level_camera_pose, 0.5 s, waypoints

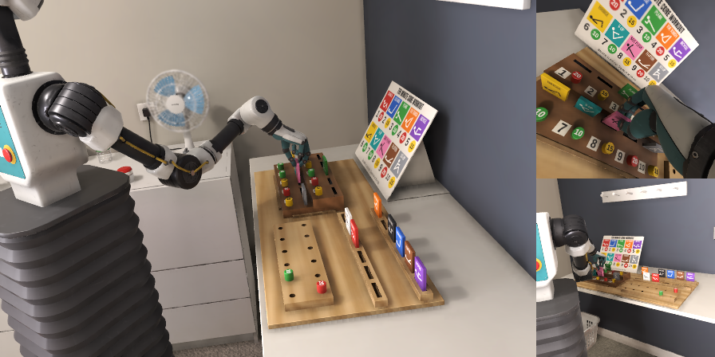R 25 566 1423, 3 100 -1, 100 -3 7, 3, tips 15 37 124, 24 55 126, 7 55 126, -10 43 56, -22 41 51. Base. Camera 1574, -5 39 92, 99 12 0
R506641606503600499600497507003t500500500i500500500m500500500r500500500l500500500 B500500500

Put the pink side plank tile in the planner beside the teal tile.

R506644605505600501600495507000t501512496i498494498m499494497l501499501
